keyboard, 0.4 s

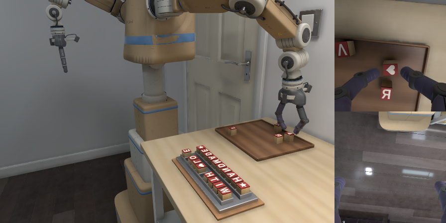R -487 144 1110, 0 100 0, 42 0 -91, 126, tips 0 -74 146, 0 74 147. L 410 341 754, 11 99 6, 46 0 -89, 29, tips 0 23 146, 0 -23 147. Base. Camera 395, -2 33 94, 100 5 0

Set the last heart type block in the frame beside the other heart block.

L> a1 f18 x12 thumb 0 -5 -1 index 0 7 -2
